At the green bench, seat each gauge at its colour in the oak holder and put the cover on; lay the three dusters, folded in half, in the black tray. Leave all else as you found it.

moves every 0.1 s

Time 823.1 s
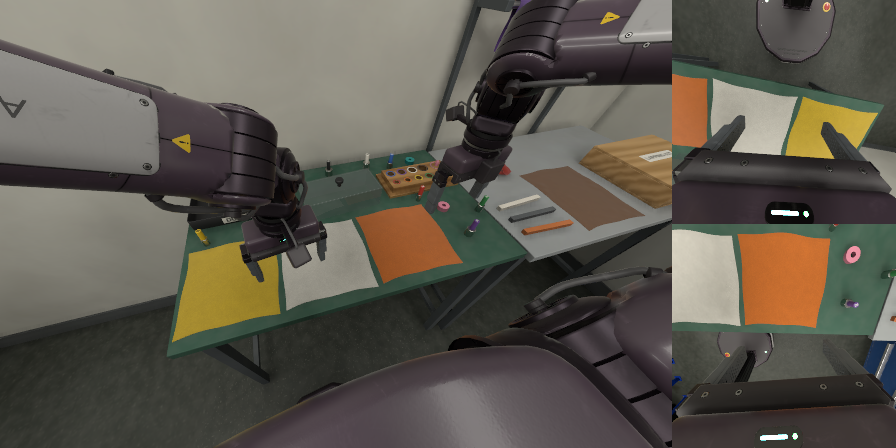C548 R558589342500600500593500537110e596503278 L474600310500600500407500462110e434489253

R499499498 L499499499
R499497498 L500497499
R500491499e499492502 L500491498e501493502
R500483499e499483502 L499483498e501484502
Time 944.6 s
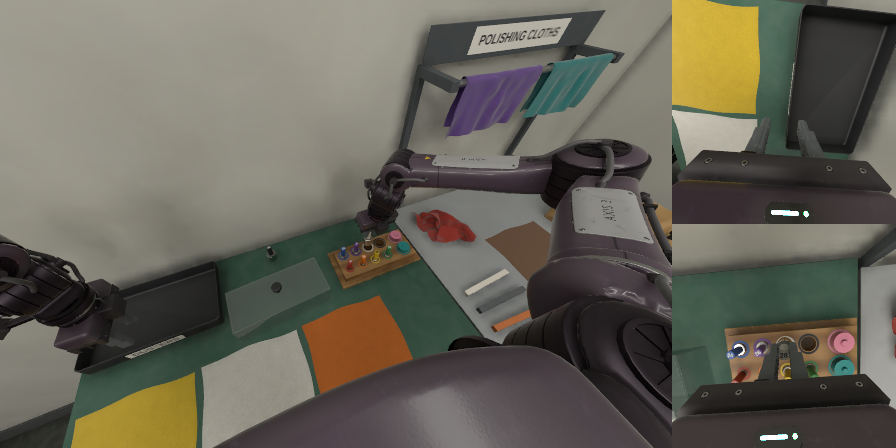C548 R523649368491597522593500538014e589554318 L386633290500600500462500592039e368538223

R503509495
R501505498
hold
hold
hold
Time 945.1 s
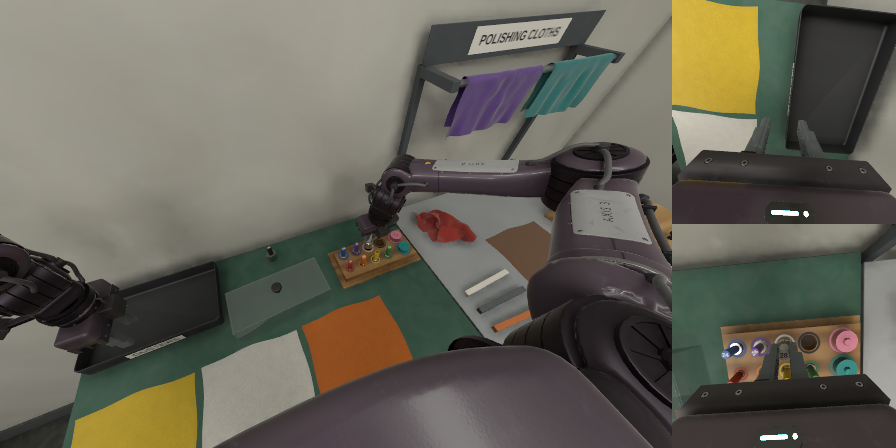C548 R523651367491597522593500538014e589555318 L386633290500600500462500592039e368538223

R501499498
R501500497
R501501497
R500501498
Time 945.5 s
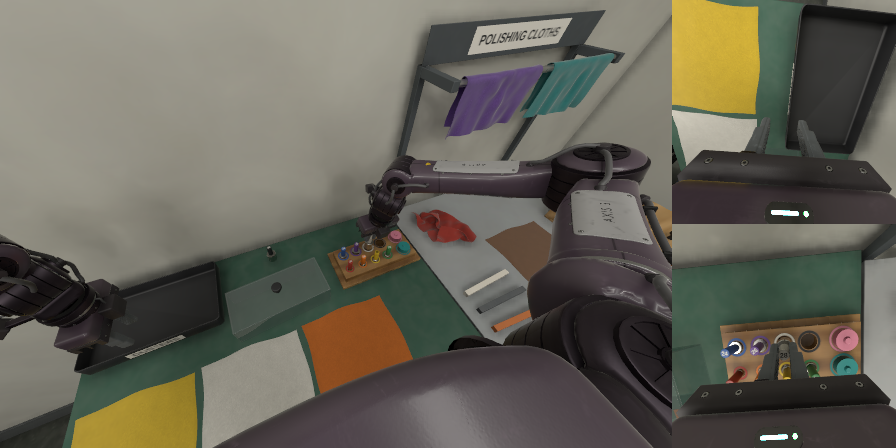C548 R523652367491597522593500538014e589555318 L386633290500600500462500592039e368538223

R500502499
R500503499
R500503499
R501502499
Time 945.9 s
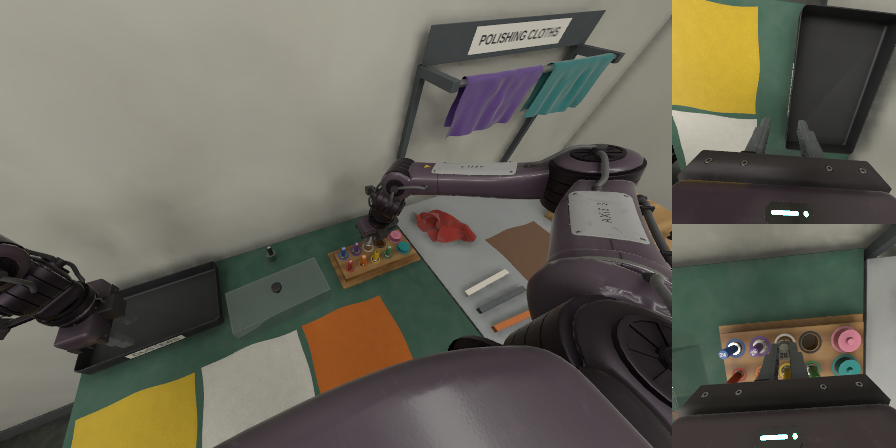C548 R523653367491597522593500538014e589556318 L386633290500600500462500592039e368538223

R501502499e497497503
R501503499
R500502499
R500502499
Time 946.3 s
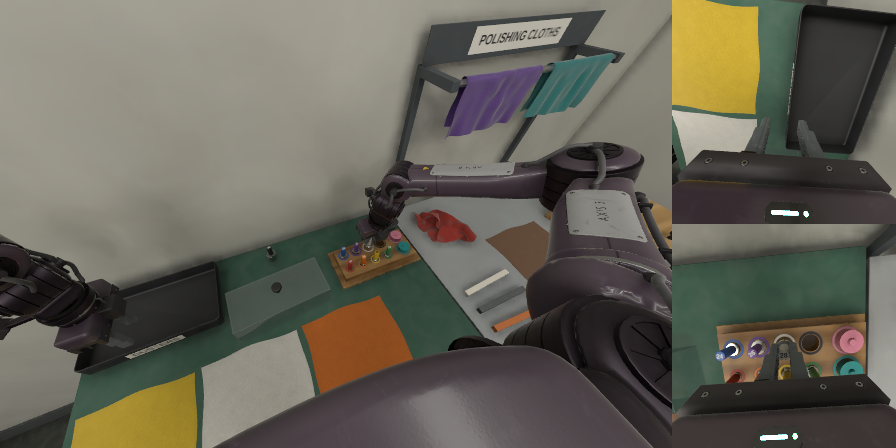C548 R523655367491597522593500538014e588555318 L386633290500600500462500592039e368538223

R500503499
R501503499
R501502499
R500502499
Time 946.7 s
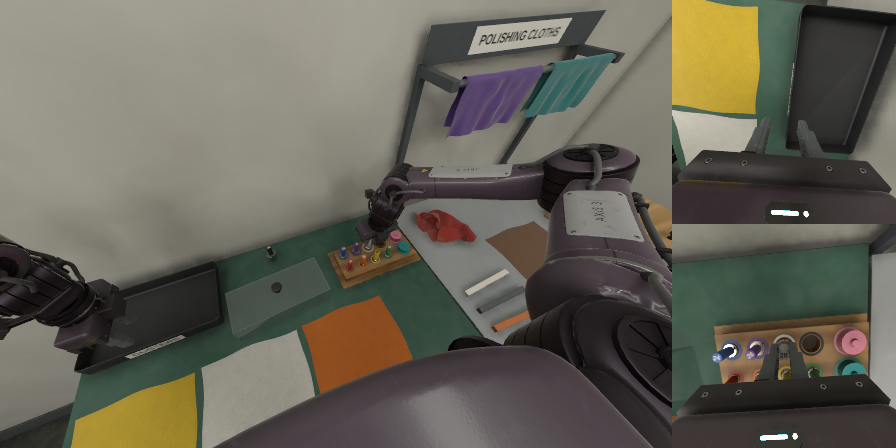C548 R523657367491597522593500538014e588556318 L386633290500600500462500592039e368538223

R500503499
R500503499
R500502499
R501502499
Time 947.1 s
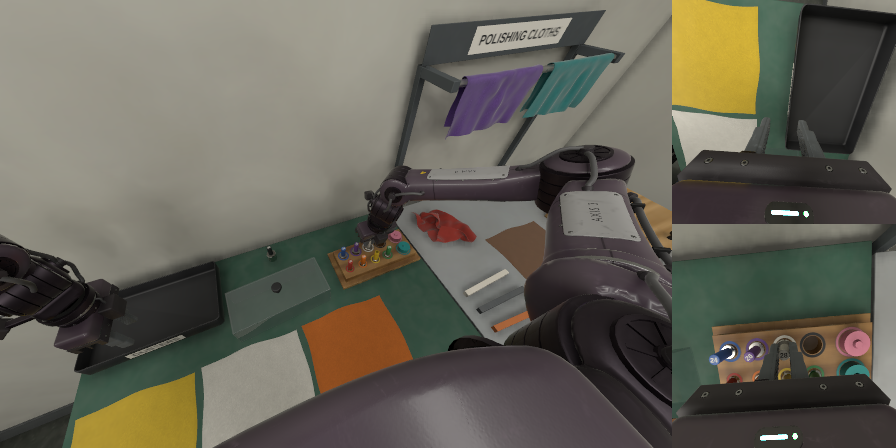C548 R523658367491597522593500538014e588557319 L386633290500600500462500592039e368538223

R501503499
R501504498
hold
R500499499
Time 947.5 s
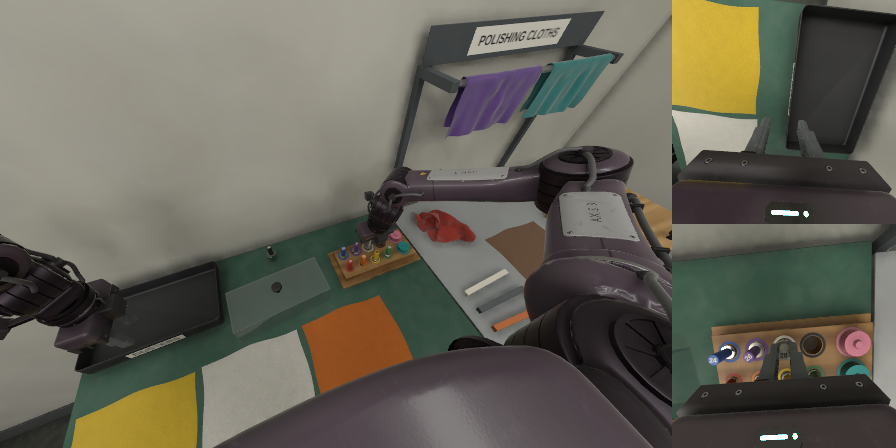C548 R523659367491597523593500537014e588557319 L386633290500600500462500592039e368538223

hold
hold
hold
hold
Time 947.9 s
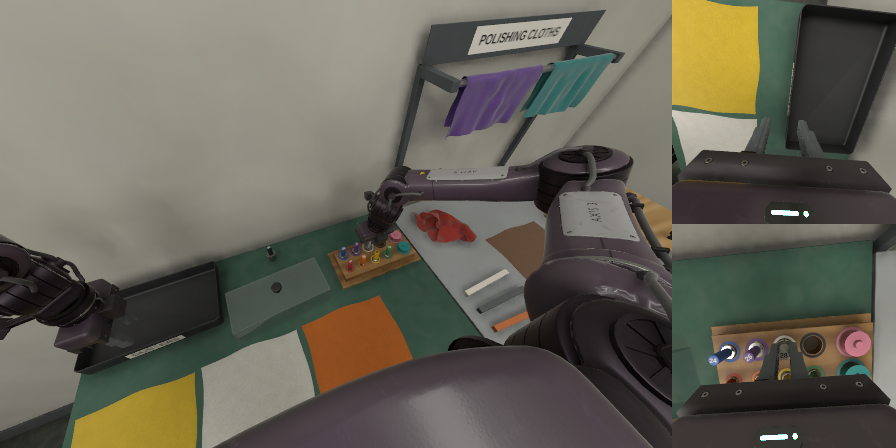C548 R523659367491597522593500538014e587557319 L386633290500600500462500592039e368538223

hold
R501500499500500500514
hold
hold
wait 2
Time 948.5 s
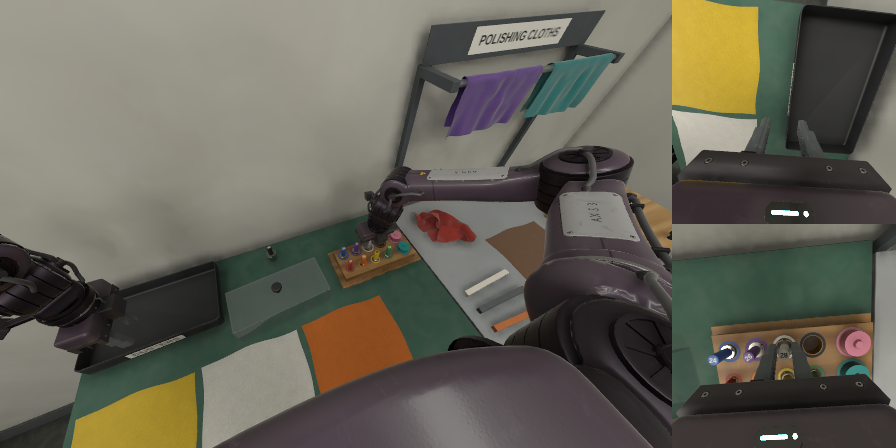C548 R523659367491597522593500538027e588557319 L386633290500600500462500592039e368538223

R500499499
hold
hold
R500493499
R500486499
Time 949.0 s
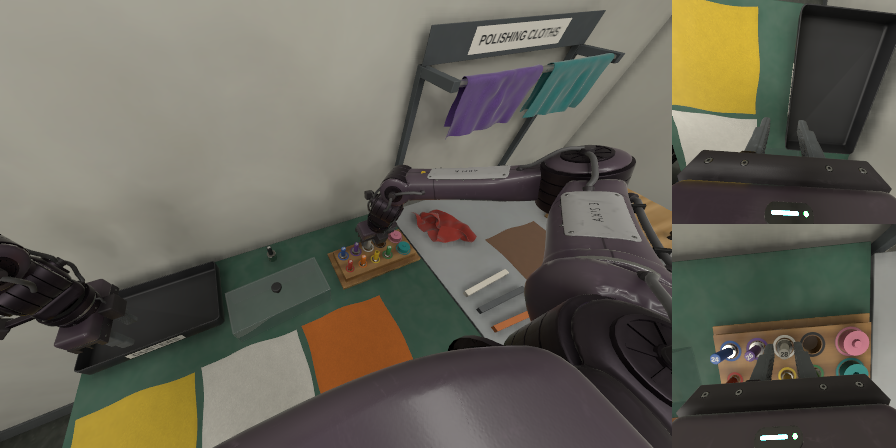C548 R523657367491597522593500538028e588557319 L386633290500600500462500592039e368538223

R500480499
R497476498
R484479498
R469486497
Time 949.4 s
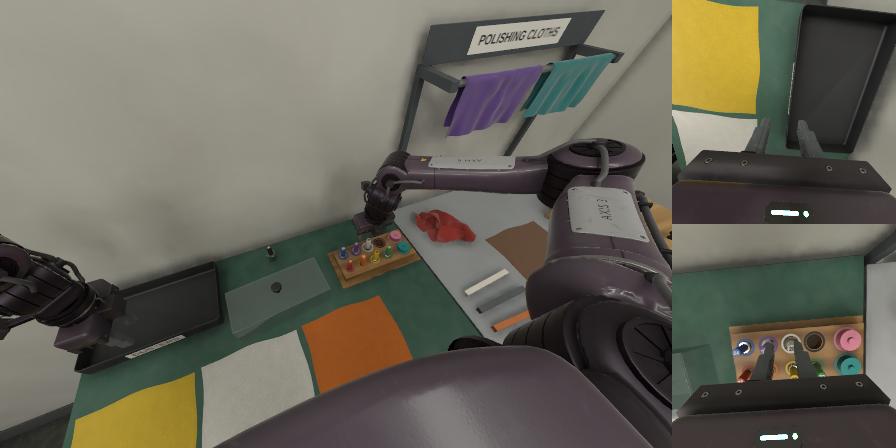C548 R518648367491597522593500538028e587554319 L386633290500600500462500592039e368538223

R460493497e467497519
R455498496e463499520
R454499496e461502518
R455500495e459502516
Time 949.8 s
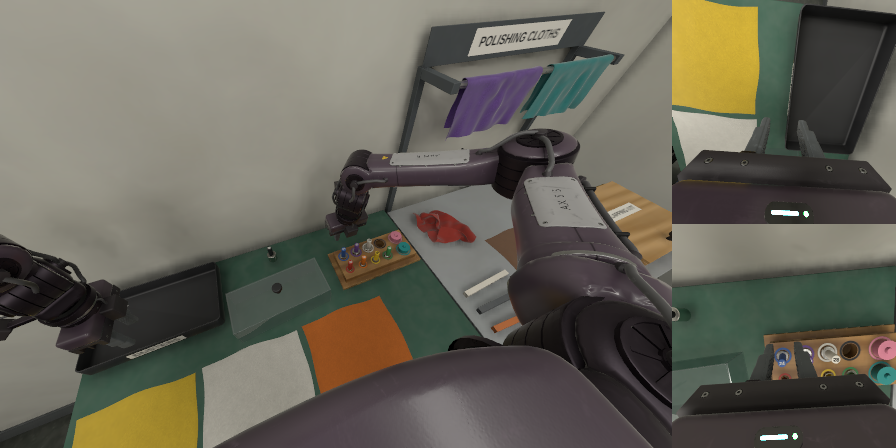C548 R498648365491597522593500538028e573554327 L386634290500600500462500592039e369538223

R455499495e458502513
R455499496501500501503e457504509
R455499496e458503507
R456500496500500500504
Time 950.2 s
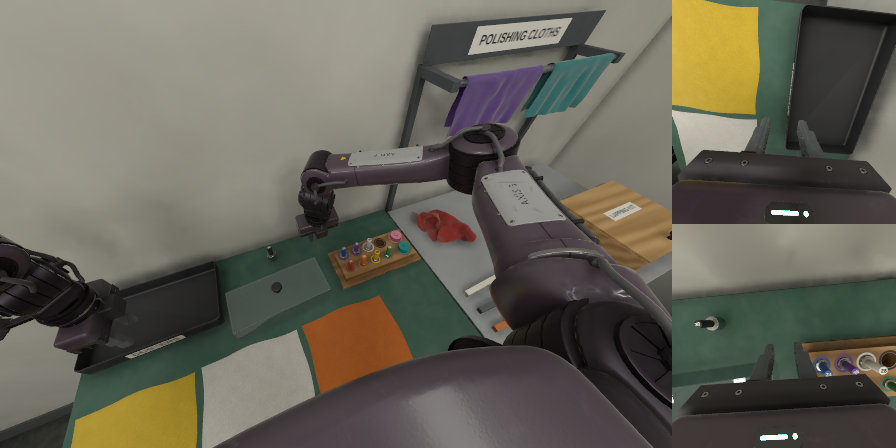C548 R478647364491597523593500537028e555555331 L386633290500600500462500592039e369538223

R455499496
R455500495
R455499496
R457500496
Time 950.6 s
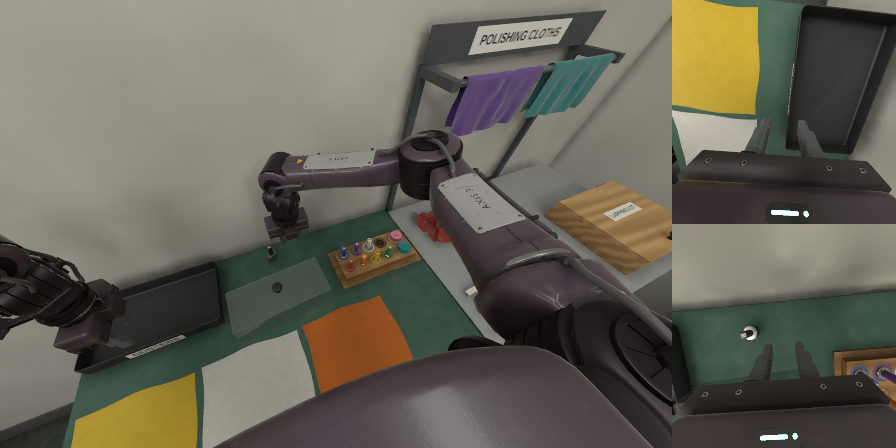C548 R458647363492597522593500537032e535557331 L386633290500600500462500592039e369538223

R458501496e454502488
R461504496
R472512498
R485522498
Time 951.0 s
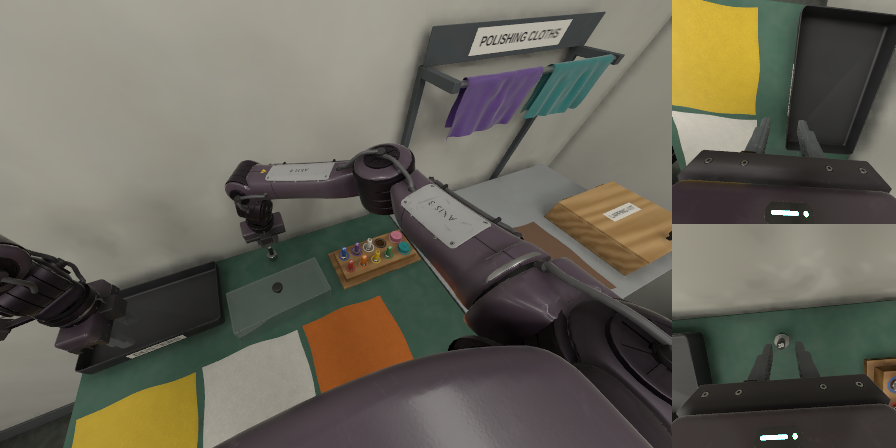C548 R443652362492597522593499537032e517560326 L386634290500600500462500592039e369538223

R495524499
R501521500
R502515500
R502510499
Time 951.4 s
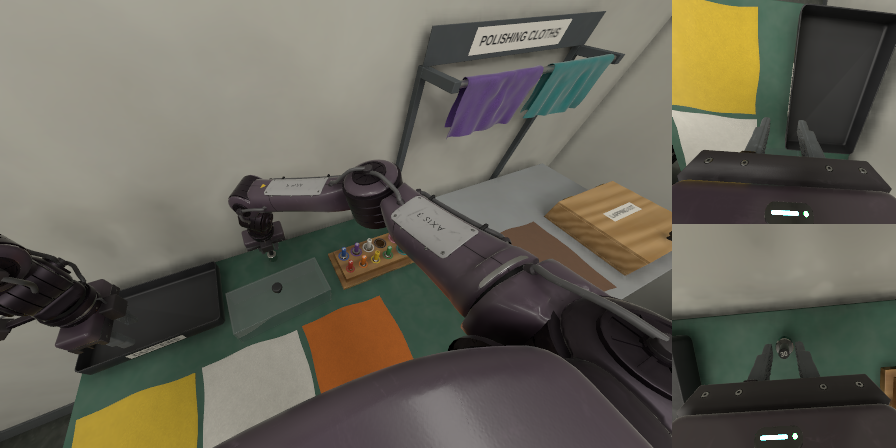C548 R441661362491597522593500537032e513566323 L386633290500600500462500592039e369538223

R501505498
hold
R502499499
R503499500500500500468
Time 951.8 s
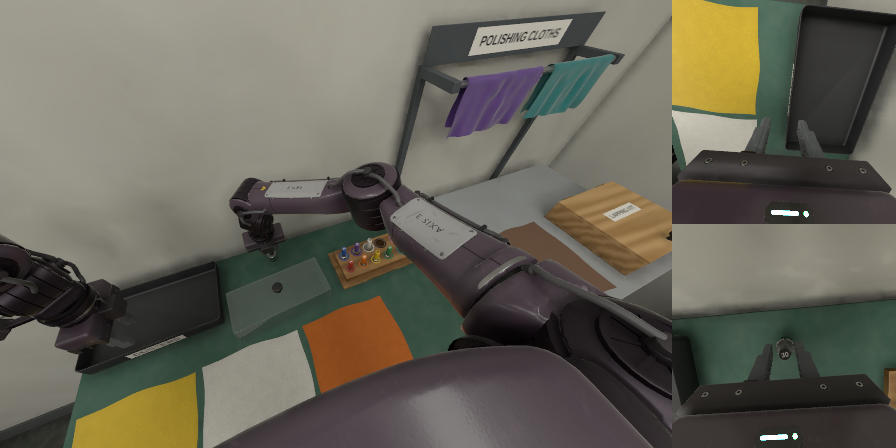C548 R441662362491597522593500537032e513567323 L386633290500600500462500592039e369538223

hold
R502499499
hold
hold
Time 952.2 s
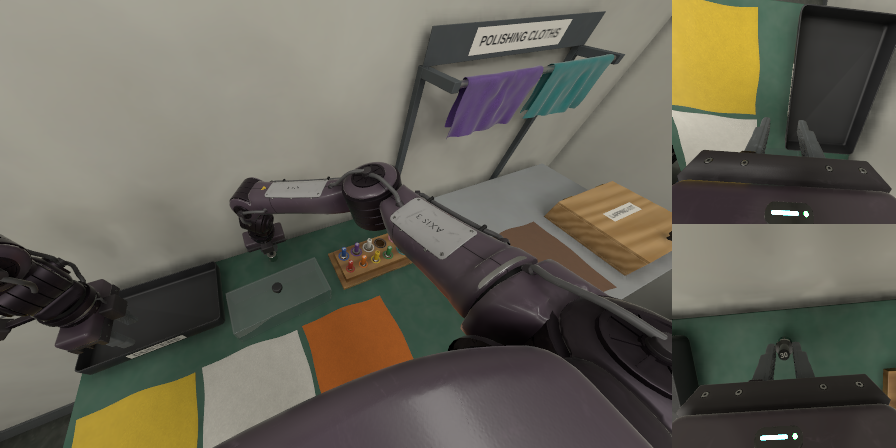C548 R442662362491597522593500537016e513567323 L386633290500600500462500592039e369538223

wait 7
R502499499
hold
hold
R503493498
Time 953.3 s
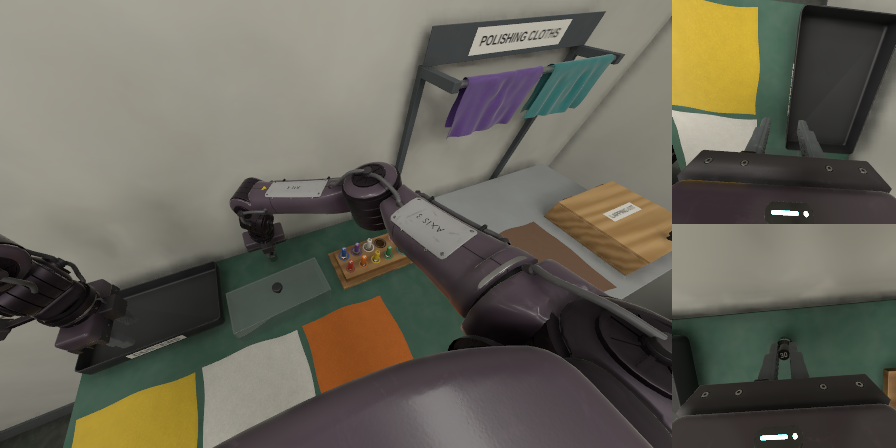C548 R442662362491597522593500537014e513567323 L386633290500600500462500592039e369538223

R504487498
R507481499
R513478500
R524481504e522488511
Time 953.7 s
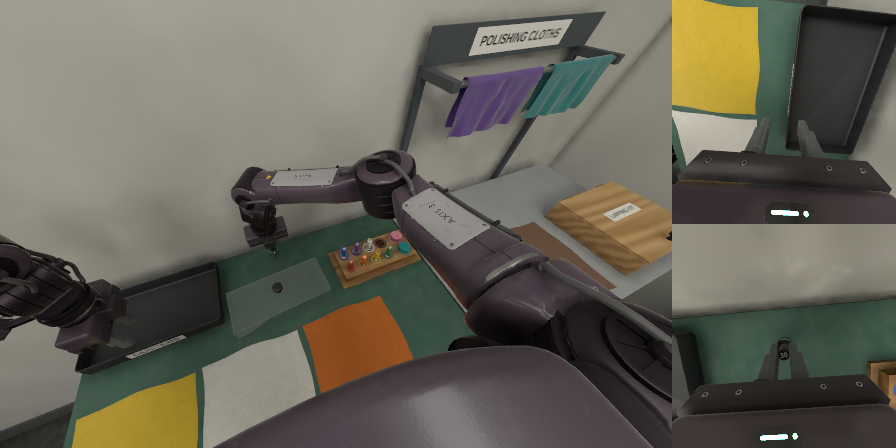C548 R446654362491597523593500538014e518563326 L386633290500600500462500592039e369538223

R534488508e529489512
R540493511e535492510
R543495513e537494508
R544497513e537496506
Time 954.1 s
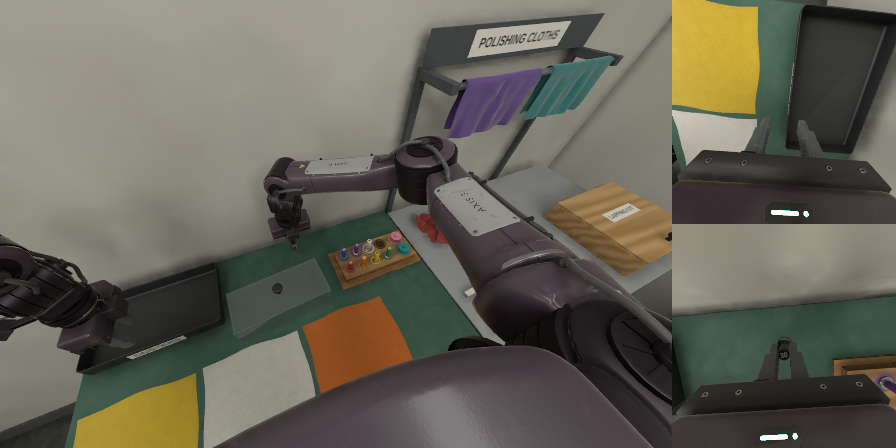C548 R463653367491597522593500537014e534559330 L386634290500600500462500592039e369538223

R543497512e535496505
R542495513e535495502
R543495513e534496500
R543495513e533496498
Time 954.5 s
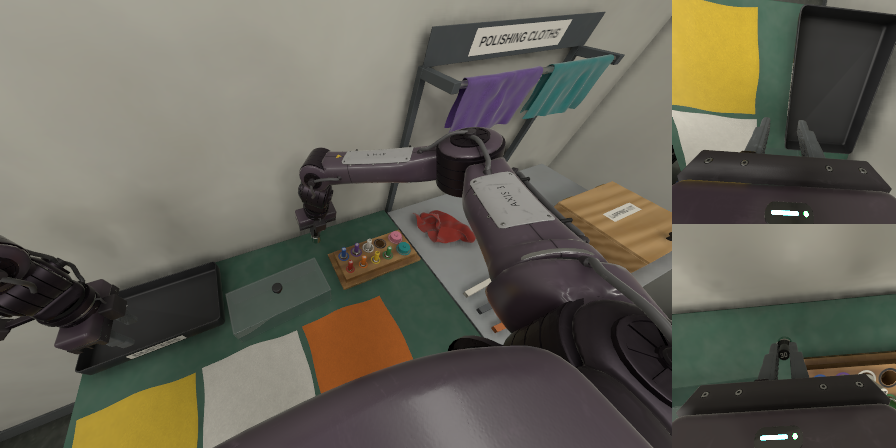C548 R482650373491597522593500537014e551556331 L386634290500600500462500592039e369538223

R544498512e531497497
R543495513e530494496
R543496512
R543495513
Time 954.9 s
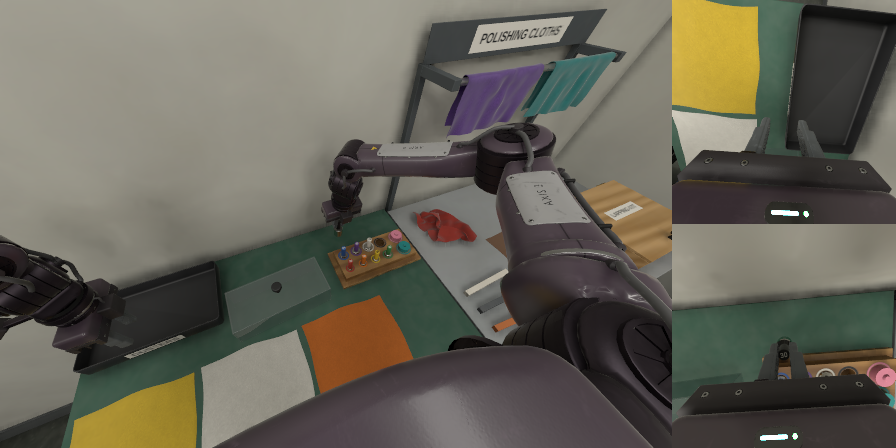C549 R498648378491597522593500538014e565553329 L386632290500600500462500592039e368538222

R543495513
R543496510
R543496505e526496489
R542497496e527496487
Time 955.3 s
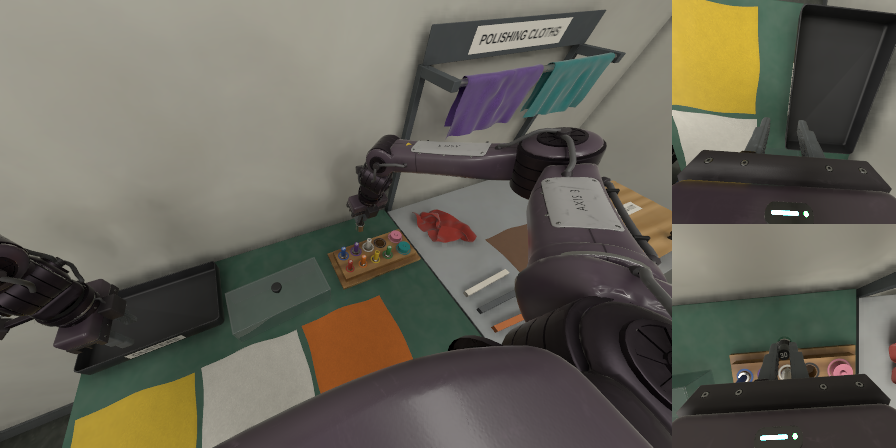C549 R519647382491597522593500537014e578553324 L386633290500600500462500592039e368538222

R538497488e529497484
R531498481
R523499477
R517503480
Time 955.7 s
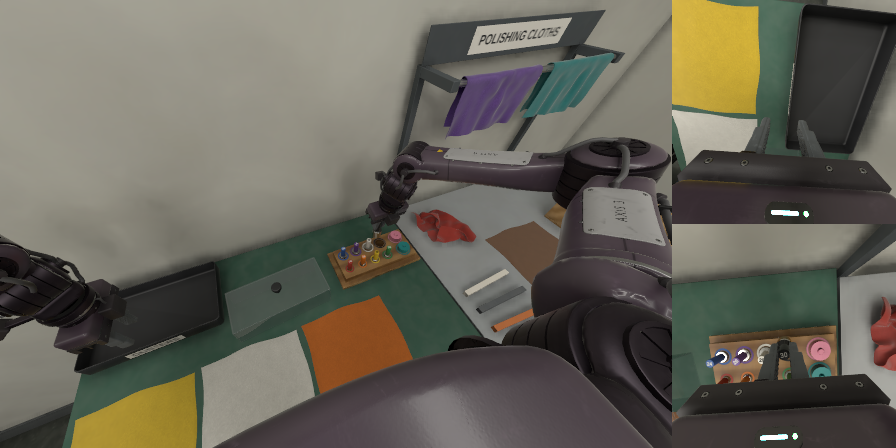C548 R531647374491597523593500537014e591553316 L386633290500600500462500592039e368538223

R512507485
R507509491
R503508496
R501504498
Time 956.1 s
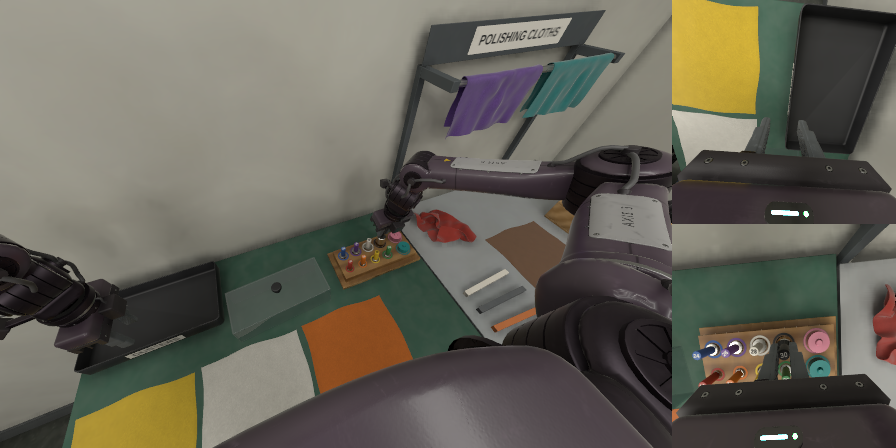C548 R534651371491597522593500537014e594554313 L386633290500600500462500592039e368538223

hold
R500499498
hold
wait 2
R499498499
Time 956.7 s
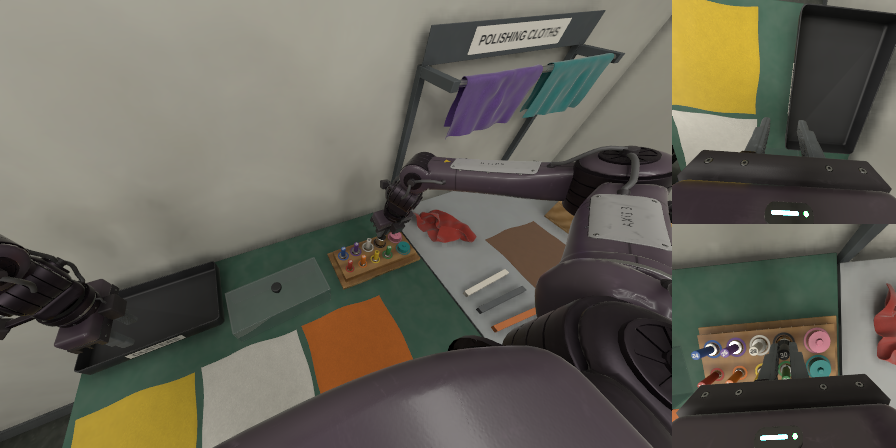C548 R534651371491597522593500537014e595554313 L386633290500600500462500592039e368538223

hold
R499499499
hold
hold
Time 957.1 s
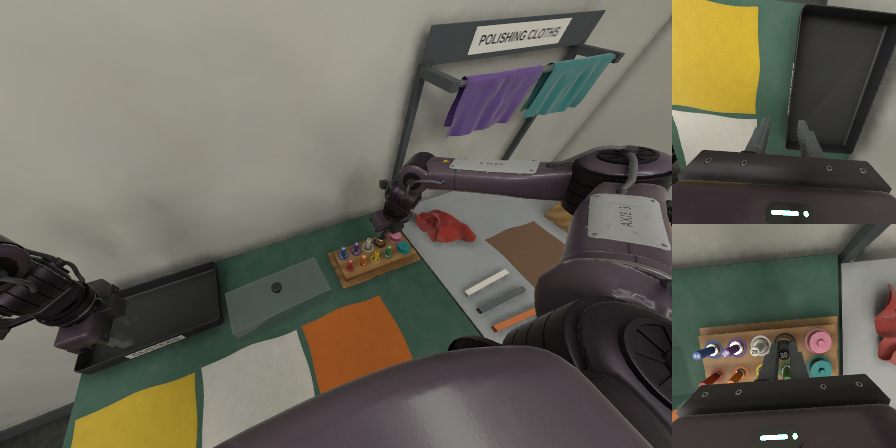C548 R534652371491597522593500537014e594554314 L386633290500600500462500592039e368538223

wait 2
R501500499
R501501499
R500501499
R500501499
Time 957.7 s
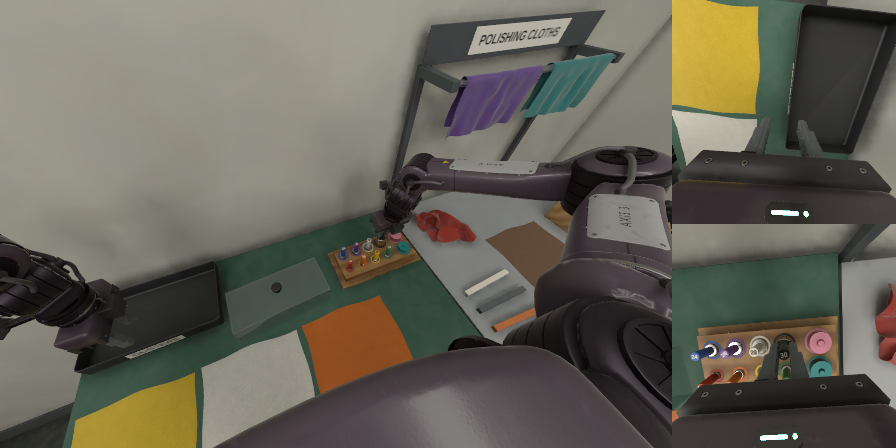C548 R534652371491597522593500537014e594554314 L386633290500600500462500592039e368538223

R500502499
R501502499
R501502499
R500502499
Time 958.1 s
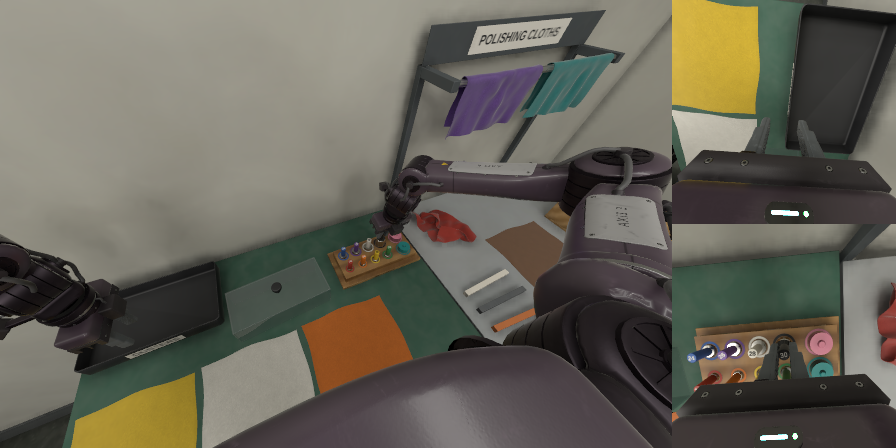C548 R534654371491597522593500537014e594555314 L386633290500600500462500592039e368538223

R500503499
R500503499
R500502499
R500502499
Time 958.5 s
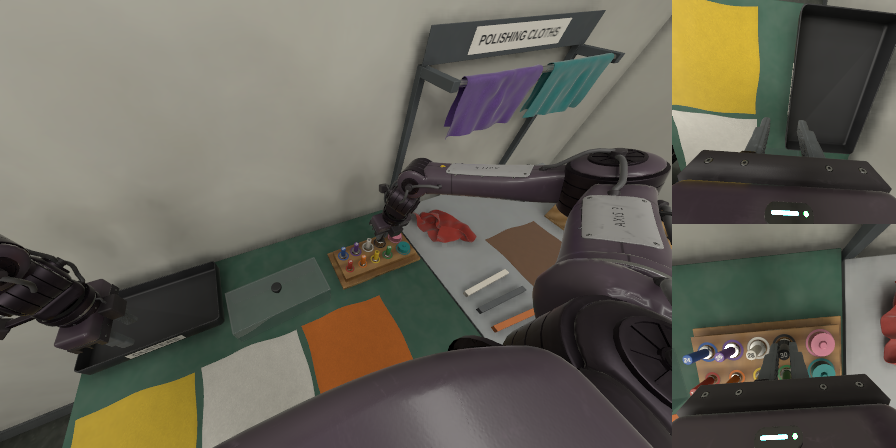C548 R534656371491597522593500537014e593555314 L386633290500600500462500592039e368538223

R500503499
R500503499
R500502499
R500502499
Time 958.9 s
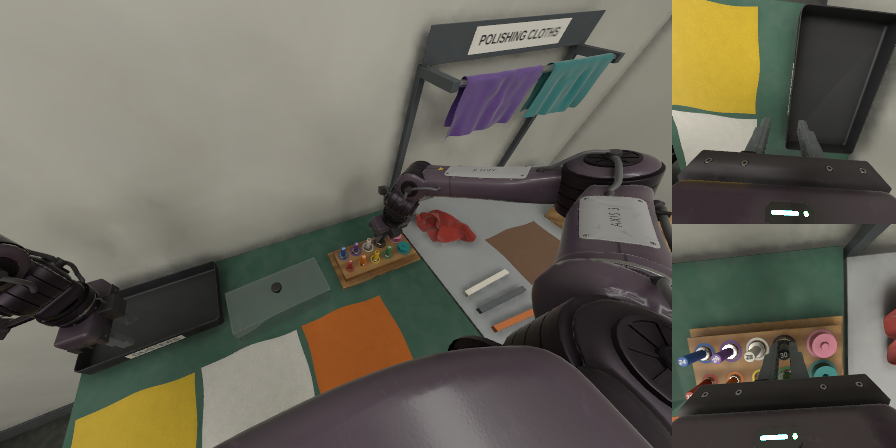C548 R534657371491597522593500537014e593556315 L386633290500600500462500592039e368538223

R500502499
R500502499
R500503499
R500503499
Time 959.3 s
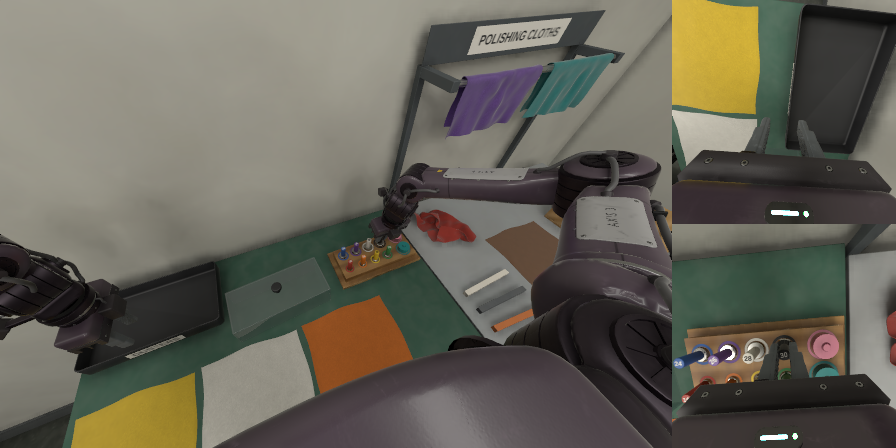C548 R534659371491597522593500537014e593557315 L386633290500600500462500592039e368538223

R500504499
hold
R500499499
hold
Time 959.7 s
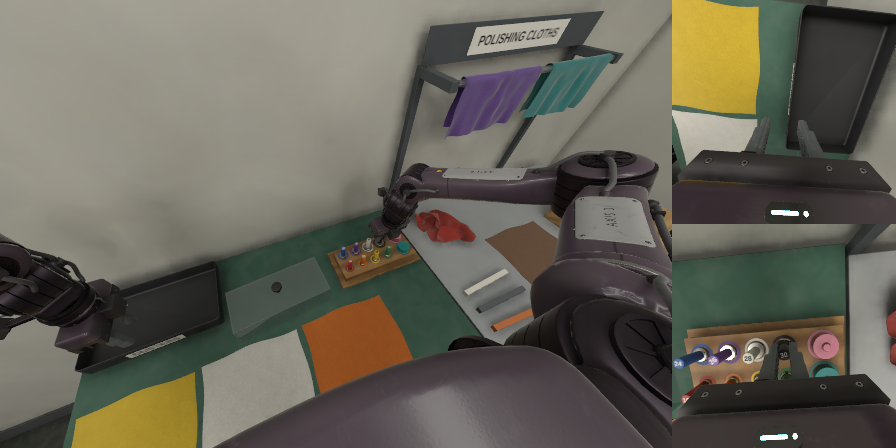C548 R534659372491597522593500537014e592557316 L386633290500600500462500592039e368538223

hold
hold
hold
hold
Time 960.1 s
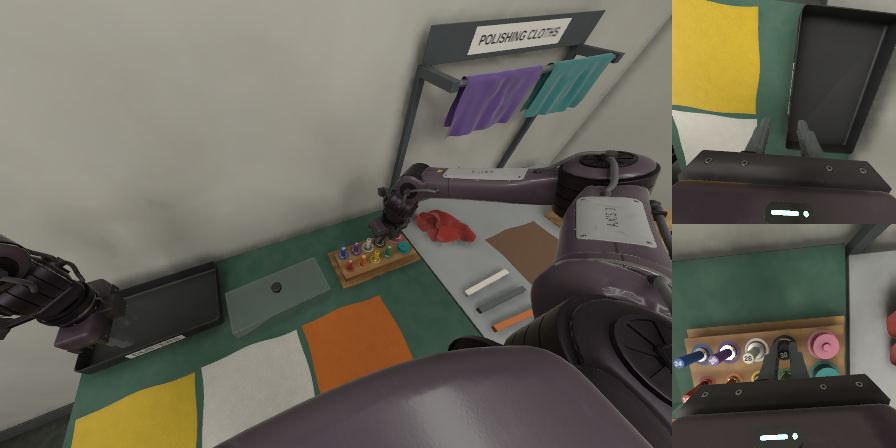C548 R534659371491597522593500537014e592557315 L386633290500600500462500592039e368538223

R500500499500500500514
hold
hold
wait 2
R501499499
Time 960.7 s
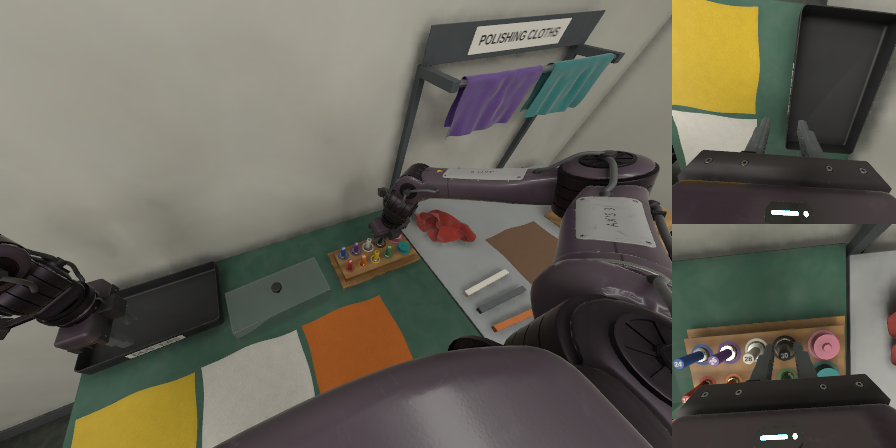C548 R534659371491597522593500537028e592557315 L386633290500600500462500592039e368538223

hold
hold
hold
R500493499
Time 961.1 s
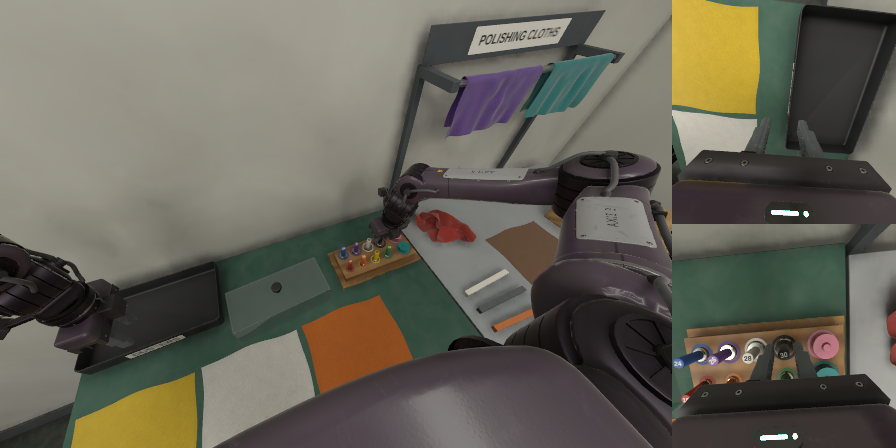C548 R534659371491597522593500537028e593557315 L386633290500600500462500592039e368538223

R500487499
R500480499
R499475498
R489474492
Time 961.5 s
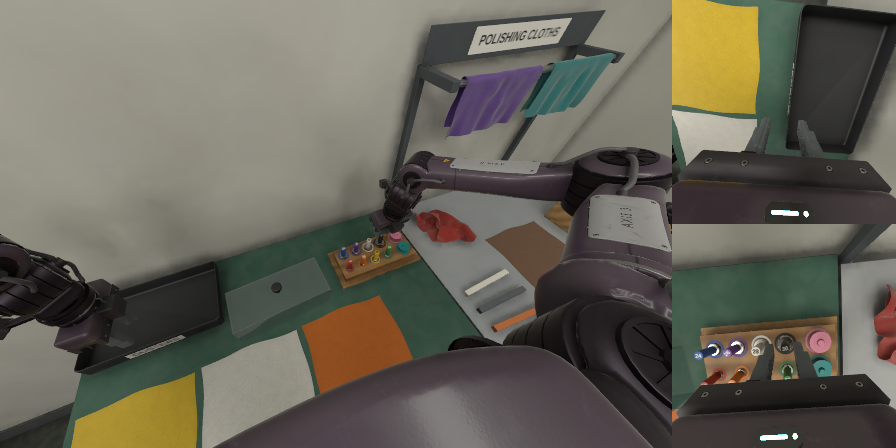C548 R533649371491597522593500537028e594555314 L386633290500600500462500592039e368538223

R478478486
R469486481499499500500
R464494477499497499500e479496516
R461497474498495498500e474497517
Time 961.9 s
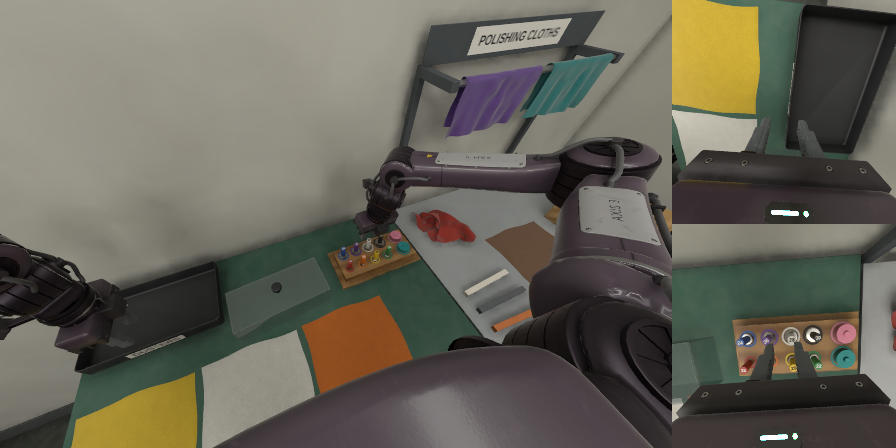C548 R519645362492597521591499540028e590553317 L386633290500600500462500592039e368538223

R461497474497494498504e470496518
R462498474496494498500
R462497474495493497508
R463497474495492497500
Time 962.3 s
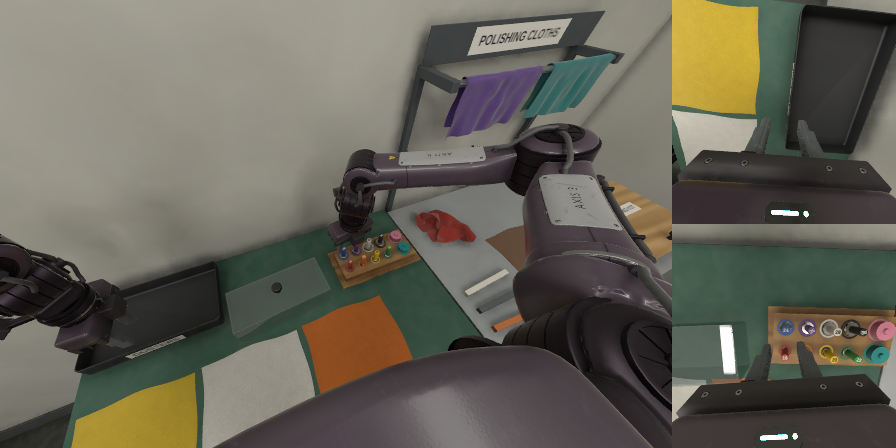C548 R504644353493599515588499548036e576552325 L386633290500600500462500592039e368538223

R462497474495491497503
R463497474495491497500
R463497474495492497503e457496510
R462497474495492497500e453488507 Le500500502
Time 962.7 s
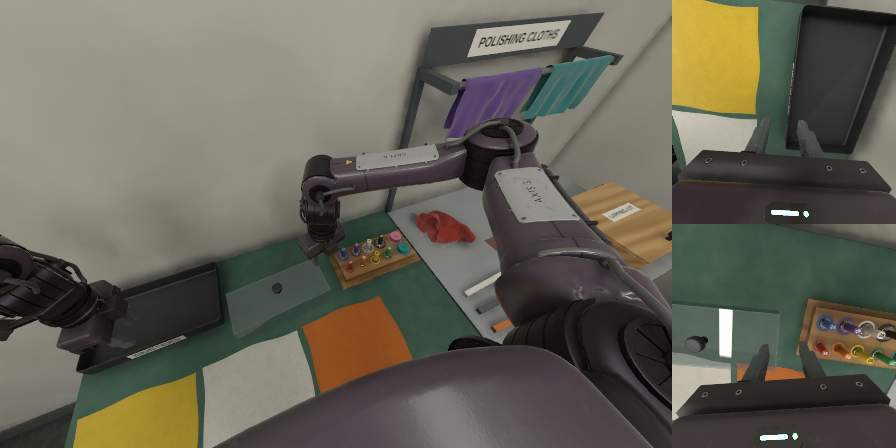C548 R484644340497600505580499561042e559553331 L386634290500600500462500592039e368538223

R462498474496493498500e452482503
R463497475497494498500e452485499
R463495476497495498500e455493497
R465497476498497499500e461502496
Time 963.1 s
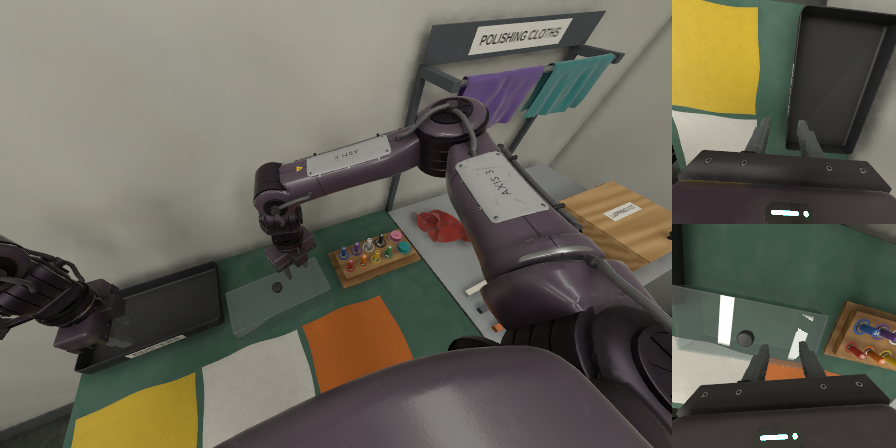C548 R467641330500600501574499567042e538545331 L386633290500600500462500592039e369538223

R467499478e464503494
R473507481
R480514486
R490518493
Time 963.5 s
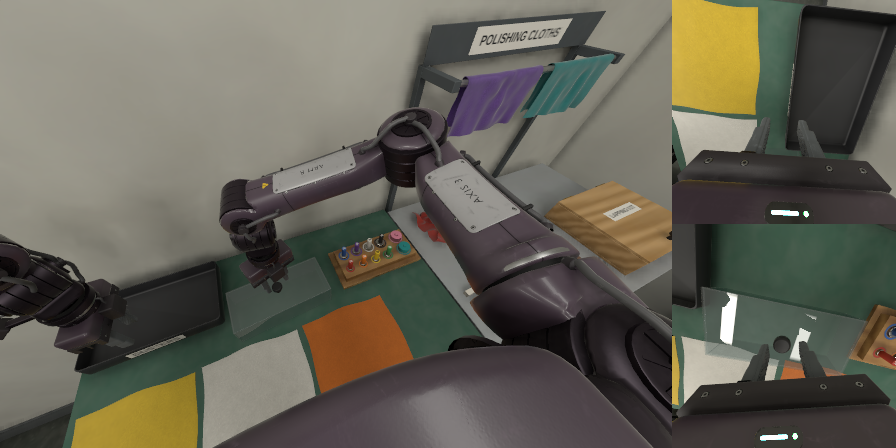C548 R456645323500600500574500567042e525548329 L386633290500600500462500592039e369538223

R498519498
R502515500
R502510499
R501505499
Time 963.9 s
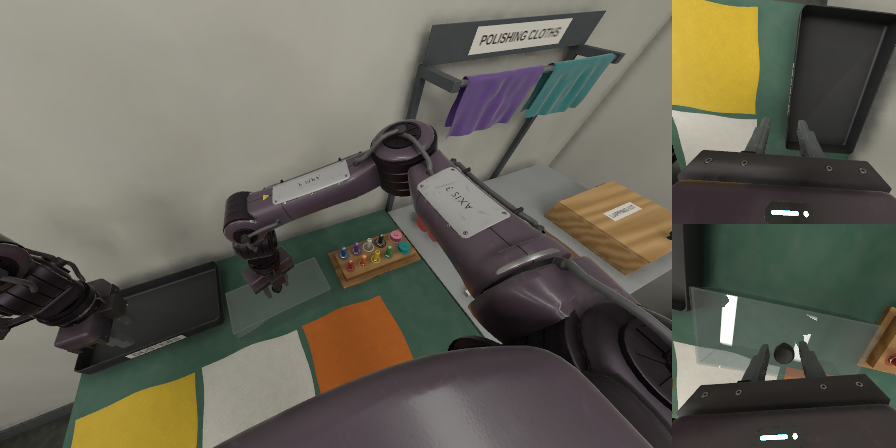C548 R456652322500600500574500567042e523552328 L386633290500600500462500592039e369538223

hold
hold
R502499500500499500460
R502499500500499500460
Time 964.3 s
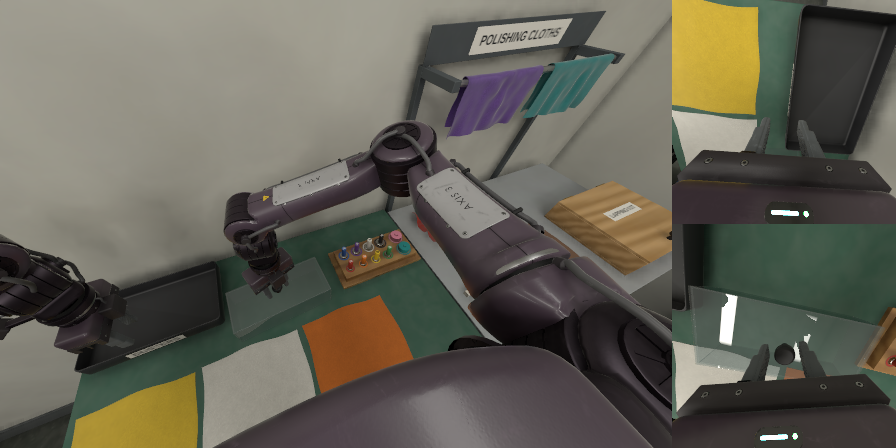C548 R456652323500600500573500568042e523553328 L386633290500600500462500592039e369538223

R502499500500500500460
R501499499500501500462
R501499499
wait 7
R502499500
hold
hold
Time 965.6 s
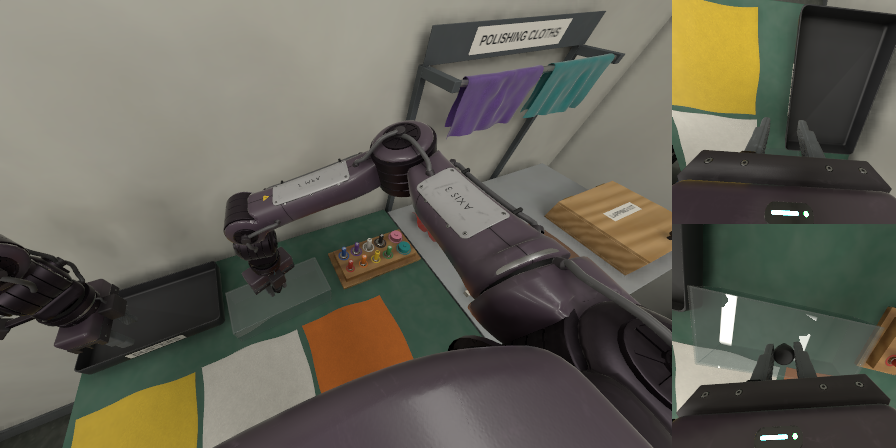C548 R456652323500600500574500568027e523553328 L386633290500600500462500592039e369538223

R502494499
R502488499
R501482500
R501477499
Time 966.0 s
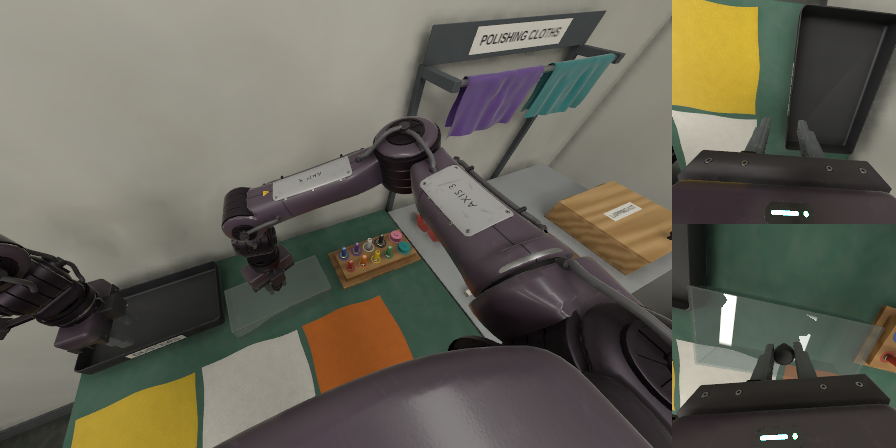C548 R456648323500600500574500567027e524551328 L386633290500600500462500592039e369538223

R501473499e501481499
R501470499e500472497
R502467499e502474497
R503467500e503478497
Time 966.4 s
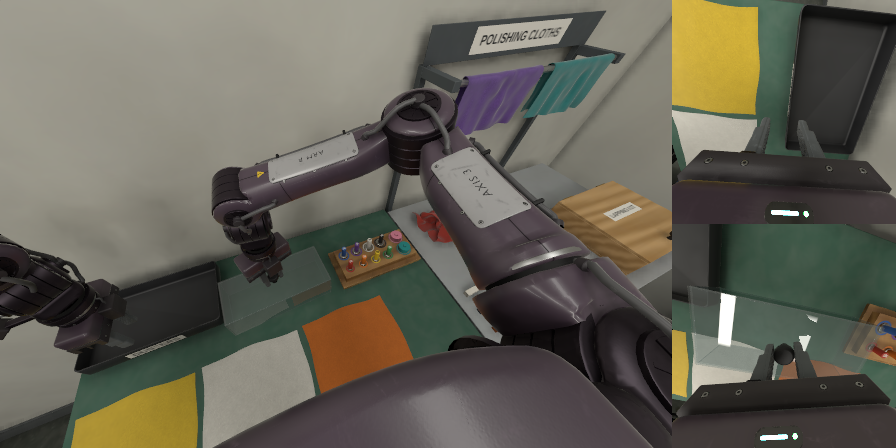C548 R456635322500600500574500568027e526541328 L386633290500600500462500592039e369538223

R510474504e510477498
R520482509e516479499
R526490513e523489502
R530496515e525497504
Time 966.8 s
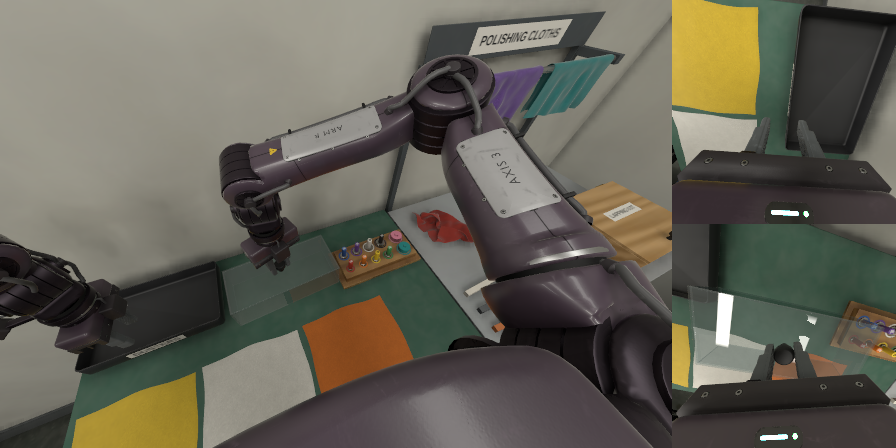C548 R463627326500600500574500568027e533533328 L386633290500600500462500592039e369538223

R530499515e526500504
R530499515500501500500e525499502
R530499514e525499501
R529498514500501500500e525499500
